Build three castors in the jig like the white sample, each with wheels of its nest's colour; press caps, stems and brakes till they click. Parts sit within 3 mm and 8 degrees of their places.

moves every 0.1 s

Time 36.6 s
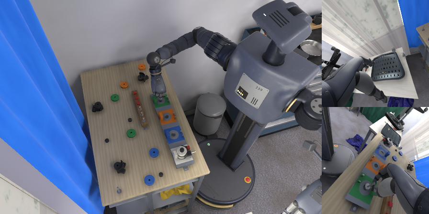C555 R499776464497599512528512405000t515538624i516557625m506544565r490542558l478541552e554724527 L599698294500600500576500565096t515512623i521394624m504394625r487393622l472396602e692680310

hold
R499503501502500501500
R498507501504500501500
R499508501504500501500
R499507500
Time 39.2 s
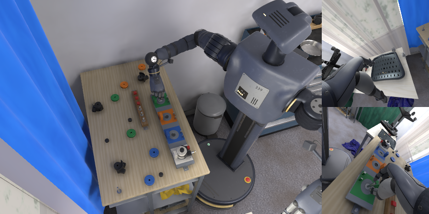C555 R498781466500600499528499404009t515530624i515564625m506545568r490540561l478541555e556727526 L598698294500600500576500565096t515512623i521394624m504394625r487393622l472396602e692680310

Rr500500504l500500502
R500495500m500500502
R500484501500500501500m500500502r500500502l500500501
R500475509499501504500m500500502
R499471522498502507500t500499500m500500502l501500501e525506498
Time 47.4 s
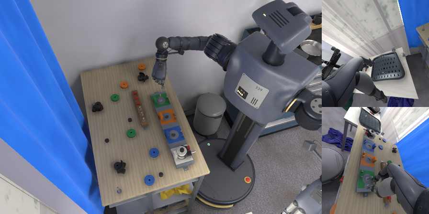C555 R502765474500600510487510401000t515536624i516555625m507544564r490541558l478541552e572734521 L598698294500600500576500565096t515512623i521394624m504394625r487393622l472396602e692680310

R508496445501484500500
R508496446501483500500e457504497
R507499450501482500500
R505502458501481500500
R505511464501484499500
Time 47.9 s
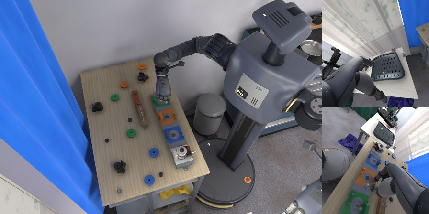C555 R506764447497599513520513403000t515536624i516555625m507544564r490541558l478541552e550734520 L598698294500600500576500565096t515512623i521394624m504394625r487393622l472396602e692680310

R505523466500491500500
R504528473499497500500
R502526485
R500518495499500500500
R500509499
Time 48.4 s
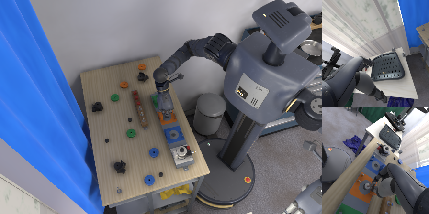C555 R508776436496599513528513405000t515536624i516555625m507544564r490541558l478541552e543737516 L598698294500600500576500565096t515512623i521394624m504394625r487393622l472396602e692680310

hold
hold
hold
hold
R499503500502500501500
R498506500504500501500
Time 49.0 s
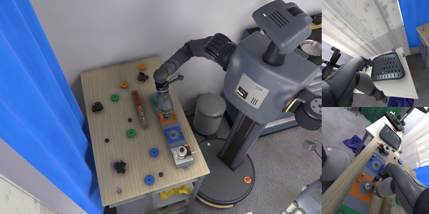C555 R507777436496599513528514405000t515536624i516555625m507544564r490541558l478541552e543737516 L598698294500600500576500565096t515512623i521394624m504394625r487393622l472396602e692680310

R498507500504500501500
R499506499
R500505499501500501500
R500505499
R501504498
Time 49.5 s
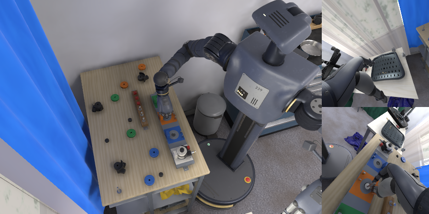C555 R507780435494598518528518406000t515536624i516555625m507544564r490541558l478541552e541738515 L598698294500600500576500565096t515512623i521394624m504394625r487393622l472396602e692680310

R501503498
R500501500498500499500
R499501502495500498500
R498501505492500498500
R498502507491500497500
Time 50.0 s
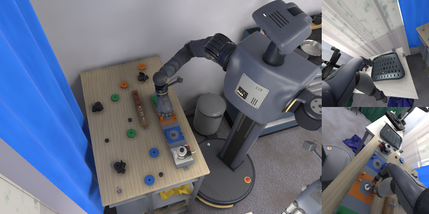C555 R507781435496599511528512405000t515537624i516555625m507544564r490541558l478541552e544738516 L598698294500600500576500565096t515512623i521394624m504394625r487393622l472396602e692680310

R499502506491500497500
R499502505493500498500
R499502503
Rt500502499r500501499
Rt500502499m500500501
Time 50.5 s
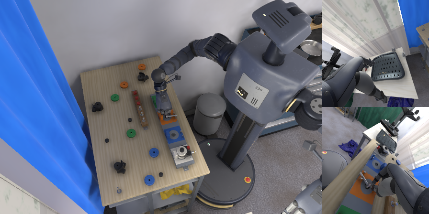C555 R506782437499600501528501404000t516540623i517552624m507544564r490542558l478541552e549738517 L598698294500600500576500565096t515512623i521394624m504394625r487393622l472396602e692680310

Rt499500501i499501501m499499510r500499508l500498507
Ri500500501
Rt500502501i500499501m500500508
Rt500504500
R500499500t500503499i500497499
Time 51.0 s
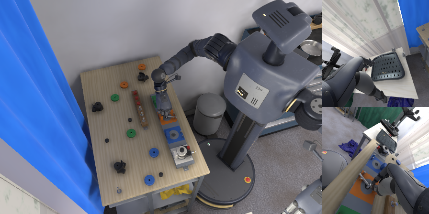C555 R506782437499600501528501404000t515539624i516553626m506543574r490541566l478539559e549738517 L598698294500600500576500565096t515512623i521394624m504394625r487393622l472396602e692680310

R500495500t501508497i502492497m500500498r500500498l501501499
R500493500t500505498i501494498m500500497r500500497l501501497
R500495500m500500497
Rt500505499m500500497r500500497l500500498
Rm500500497l500500498
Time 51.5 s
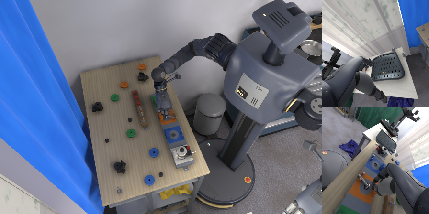C555 R506779437499600501528501404000t515540624i517551626m506544571r490541563l479540556e549738517 L598698294500600500576500565096t515512623i521394624m504394625r487393622l472396602e692680310

Rt501504499i501495499
Rt500501499i500501500
Rt500487502i499515503m500500501
Rt500470503i498538502m500500503r500500502l500500501
Rt501458501i499551499m500500504l500500502
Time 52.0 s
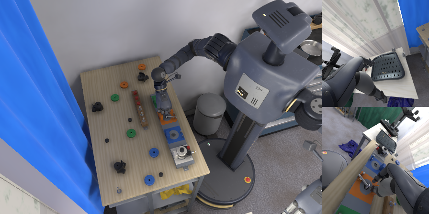C555 R506779437499600501528501404011t515528627i516566628m506544570r490541561l479540555e549738517 L598698294500600500576500565096t515512623i521394624m504394625r487393622l472396602e692680310

Rt501462497m500500504r500501503
Rt500474495i500521496r500500502l500500502
Ri500510497r500500502l500500502
hold
Rr500499502
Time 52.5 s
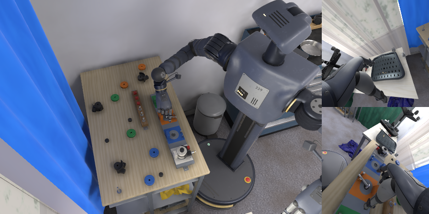C555 R506779437499600501528501404071t515488623i515605624m506544574r490541565l478540558e549738517 L598698294500600500576500565096t515512623i521394624m504394625r487393622l472396602e692680310

hold
Rt500505501i500498500l501499501
R501501500500502501500t500515502i499490502
R502503500500505503500t500516499i499488501
R504505500499508504500t500513495i500485495
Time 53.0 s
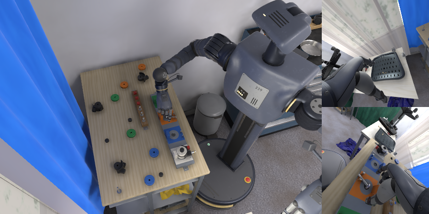C555 R507780437497600501525502403055t515500624i515597625m506544574r490540567l479539560e551738517 L598698294500600500576500565096t515512623i521394624m504394625r487393622l472396602e692680310

R506506500499511506500t500511489i500487491
R506507500499513507500t501511484i501486483
R506508500499514508500t501511487i501489487
R506508500499514507500t502513492i502490492
R506507500499513507500t501510497i501490498
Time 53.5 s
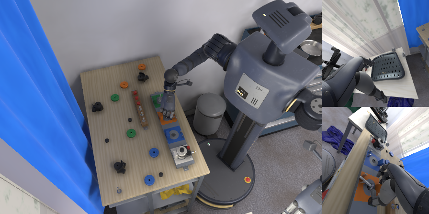C555 R509784437484599502499501400023t517521607i517574608m506544574r490540567l479539560e568741516 L599698294500600500576500565096t515512623i521394624m504394625r487393622l472396602e692680310

R504506500499510506500t501510500i501491500
R503504500499506504500t499500499i500499499r500501499l500500499
R501502500500503502500t500498500i501497500l500501500
R500501500t501504500i501496500l500500501
R500501500500501500500t500498500i500496500l500500501
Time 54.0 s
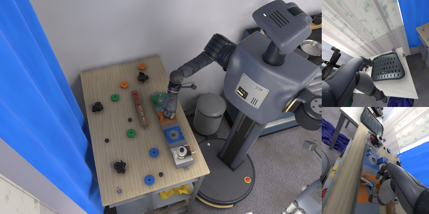C555 R510786437479598503490501400015t517525606i518567607m506544574r490541566l479539559e578741513 L599698294500600500576500565096t515512623i521394624m504394625r487393622l472396602e692680310

Rt500498500i500499500
Rt500503500i500499500
Rt500504500
hold
Rt500500499i500499500
Rt501500500
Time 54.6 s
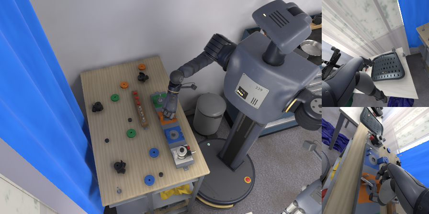C555 R510786437479598503490500401011t517528606i518564607m506544574r490541566l479539560e578742513 L598698294500600500576500565096t515512623i521394624m504394625r487393622l472396602e692680310

R500504500
R500511501499499500500
R500514501t500501500i500499500e504502497
R501513501i500500501
R500511500t500502500i500499500l500500499
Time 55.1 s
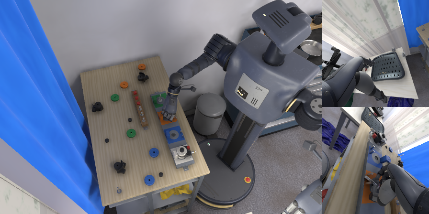C555 R510792437479598501491499400010t518529606i518564608m506544574r490541566l479539560e579742512 L598698294500600500576500565096t515512623i521394624m504394625r487393622l472396602e692680310

R500510500i499500500
R500507500i500500499
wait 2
Rt500501500i500499501
Rt499505500i500496501
hold
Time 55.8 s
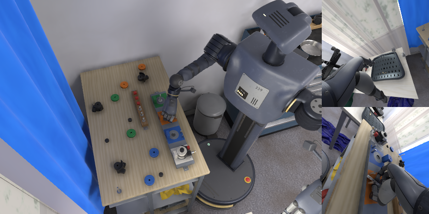C555 R510794437479598501491499400008t518531606i518563607m506544574r490541566l479539559e580742511 L598698294500600500576500565096t515512623i521394624m504394625r487393622l472396602e692680310

R500501500t500504500i501495500
Ri500495500
Rt500501500
Rt500502500i500496501
Rt500502500i500496501
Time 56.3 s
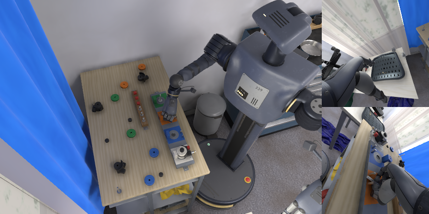C555 R510794437479598501491499400000t517536606i519556607m506544574r490541566l479539559e580743511 L599698294500600500576500565096t515512623i521394624m504394625r487393622l472396602e692680310

Rt500501500i500498500
Rt500501499i500499499
Rt501503497i501497497m500500497r500500498l500500498
Rt501505496i501495497r500500497l501500497
Rt501505497m500500497
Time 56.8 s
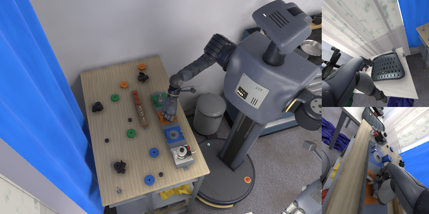C555 R510794437479598501491499400000t518537605i519555607m507544572r491541564l479539557e580743511 L598698294500600500576500565096t515512623i521394624m504394625r487393622l472396602e692680310

R500498501i501495498m500500497r499500497l501501497
R500495501m500500497r499500497
R499489500t500503499i501496499m500500497l500500498
R499485500t500501500i500498499m500500497r500501497l500500498
R500483500m500500497l500501498
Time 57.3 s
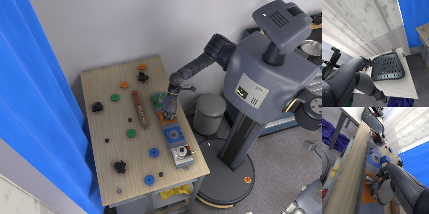C555 R510790437479598502491500400000t518536606i519554608m507544567r490541560l479540554e579742512 L598698294500600500576500565096t515512623i521394624m504394625r487393622l472396602e692680310

R501482499l500501499
R500487500t500503499m500501500r500501500
R500494500m500500501l500500501
hold
R500500500
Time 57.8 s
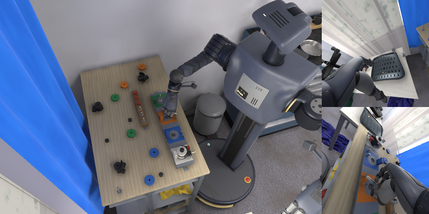C555 R510784437479598502491500400000t518537606i519555608m507544566r490542559l478541553e578741514 L598698294500600500576500565096t515512623i521394624m504394625r487393622l472396602e692680310

hold
hold
R499494499500497500500
R497489497500493500500
R491489491500488500500e470502503
R485493486500485501500
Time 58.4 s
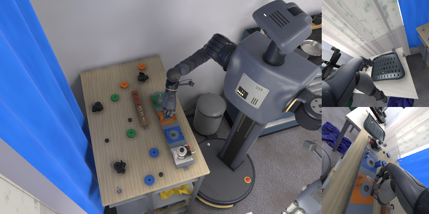C555 R508781434479598499503499400000t518537606i519555608m507544567r490542559l478541554e571741515 L599698294500600500576500565096t515512623i521394624m504394625r487393622l472396602e692680310

R486496486500483501500
R489498489500482500500
R491499491500481500500
R491500491499481501500
R490501490499481501500
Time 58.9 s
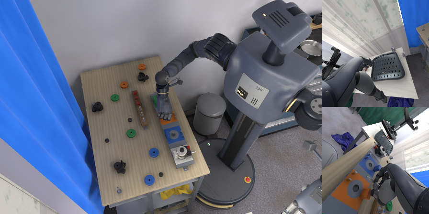C555 R503780429479597492534500406000t518537606i519555608m507544567r490542559l478541554e550739516 L598698294500600500576500565096t515512623i521394624m504394625r487393622l472396602e692680310

R489501489500482500500
R488502488500482500500
R487502487499482500500t500502499i501497498
R486502486499482501500i501496498
R486502486499482501500t500503499
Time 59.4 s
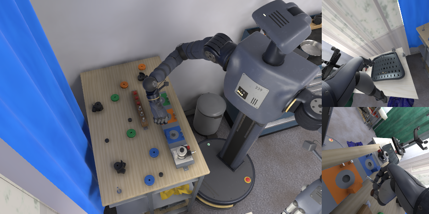C555 R495781421482597484566500425000t518537606i519555607m507544567r490542559l478541554e531738510 L598698294500600500576500565096t515512623i521394624m504394625r487393622l472396602e692680310

R486503486500481500500i500495498m500501499r500500499l501500499
R486503485500481500500t501504498i501495497m500501498r500501498l500501498
R485503485499482501500
R486503486499482500500m500500498r500501498
R487503487499482500500t500504499m500500498
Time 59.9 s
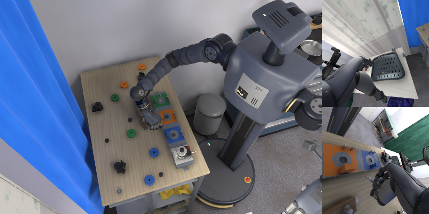C555 R488783413489597478588499452000t518536606i519554607m507545564r490543557l478542552e517739497 L598698294500600500576500565096t515512623i521394624m504394625r487393622l472396602e692680310

R488503487499482500500t500502499i500497498m500500499
R488504488499482501500m500500501r500499501l501499501
R488504489499482501500m500500503r500499502
R489504489500481501500l501499502
R490506489500482500500
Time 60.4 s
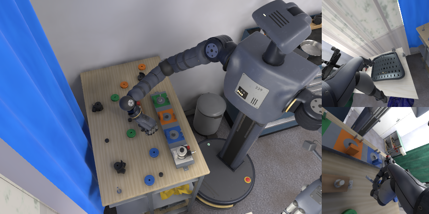C555 R482785407496597474599500484000t518536606i519554607m507545566r490542558l479541553e507740482 L598698294500600500576500565096t515512623i521394624m504394625r487393622l472396602e692680310

R489515489500488500500r500500501
R489524488500494500500
R493523493
R497517498500499501500t500503499
R500513500t500502499
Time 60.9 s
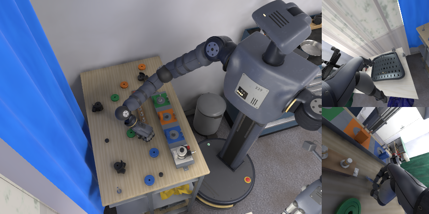C555 R478795403499597474600500493000t518536606i519554607m507545566r490542559l479540554e505741471 L598698294500600500576500565096t515512623i521394624m504394625r487393622l472396602e692680310

R501510500
R501506501
R500502500
hold
hold
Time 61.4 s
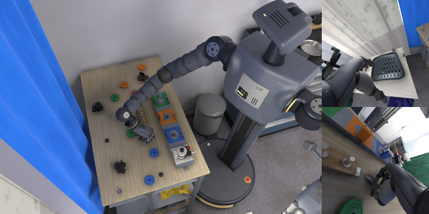C555 R478798403498596474600500493000t518536606i519554607m507545566r490542559l479540554e505742471 L599698294500600500576500565096t515512623i521394624m504394625r487393622l472396602e692680310

Rt500502500i501498499
Rt500501500i500499500
Rt500499500i500501500
Rt500497500i499502500
Rt500496501i499504500
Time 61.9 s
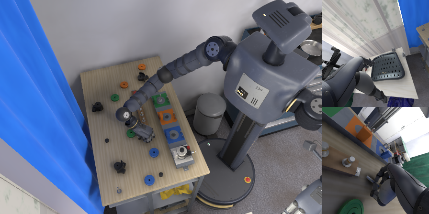C555 R478798403498596474600500493001t518534606i519556607m507545566r490542559l479540554e505742471 L598698294500600500576500565096t515512623i521394624m504394625r487393622l472396602e692680310

Rt500495500i499504500
Rt500494500i499509500m500500502r500499503l500500502
Rt500496500r500499505
Rm500500506
Rr500499503l500500502
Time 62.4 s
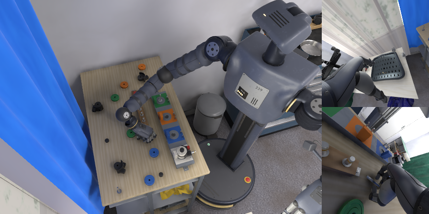C555 R478798403498596474600500493011t518528606i518565607m507544569r490541563l479540556e505742471 L598698294500600500576500565096t515512623i521394624m504394625r487393622l472396602e692680310

R500498500m499499505r500500502
R500490500
R500482500r500500501l500500502
R500480500m500500501
R500483501
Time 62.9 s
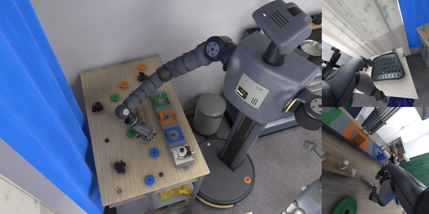C555 R478791403498596474600500493011t518528606i518565608m506543574r490540566l478540559e504741472 L598698294500600500576500565096t515512623i521394624m504394625r487393622l472396602e692680310

R500490501l501499501
R500496500
hold
hold
R500500500
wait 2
R500499500500504500500t500502500i500499500
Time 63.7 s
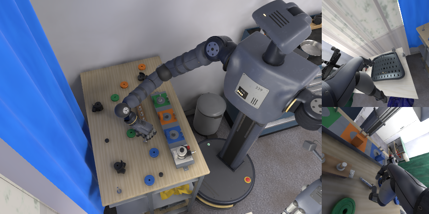C555 R478789403498596474600500493011t518528606i518566608m506543574r490540566l479539559e504740473 L598698294500600500576500565096t515512623i521394624m504394625r487393622l472396602e692680310

R500499500501509499500t500504499i500496499m500500498r500500498l500500499
R500499500501514499500t500501500i500499500m500500499r499500500l500499500
R501499500501517500500t500503499i501497499m500500499r500500499l500500499
R501499501501519500500t500499500i500501500m500500501r500500501l500500501
R501499502502519499500
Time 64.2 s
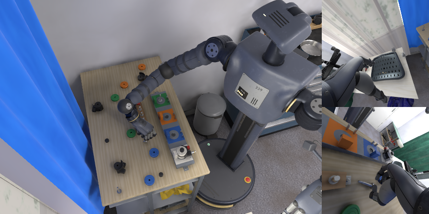C555 R478788403492597477593500464007t518531606i518563607m506543573r490540565l479539559e507741478 L598698294500600500576500565096t515512623i521394624m504394625r487393622l472396602e692680310

R501499502502519499500
R501499501501520499500i500500501m500500501
R500500500500520499500
R500500500500519499500
R500500501501519499500e513506510
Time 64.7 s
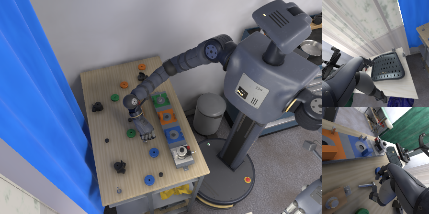C555 R478788404487598483577499436009t518530606i518564608m506543574r490540566l479539560e513743485 L598698294500600500576500565096t515512623i521394624m504394625r487393622l472396602e692680310

R500500501501520498500
R501500501501520498500
R501500501501519499500
R501501501500519499500
R500501501500520498500
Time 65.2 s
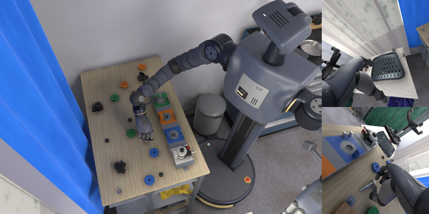C555 R478788405485598490546498411009t518530606i518564608m506543574r490540566l479539560e519746490 L598698294500600500576500565096t515512623i521394624m504394625r487393622l472396602e692680310

R500501501501520498500
R500501501501519499500
R500501501501519499500
R500500501501519499500
R500500501501520498500e516509500
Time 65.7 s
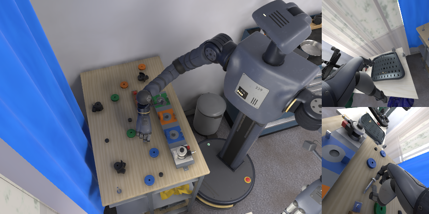C555 R478789405486599497511499401009t518530606i518564608m506543574r490540566l479539560e526748493 L598698294500600500576500565096t515512623i521394624m504394625r487393622l472396602e692680310

R500501501500520498500
R500501502501519499500
R500501502501519499500
R500500501501520499500
R500501501500520498500
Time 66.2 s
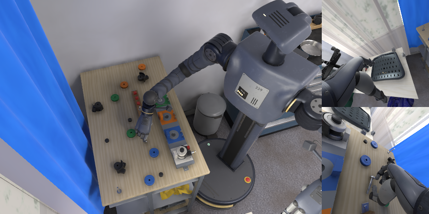C555 R478789406489599503474500403009t518530606i518564608m506543574r490540566l479539560e535753491 L598698294500600500576500565096t515512623i521394624m504394625r487393622l472396602e692680310

R500501501499519498500
R500501502499519499500
R500500502499519500500e522512486
R500501502499520499500
R500501501499520499500
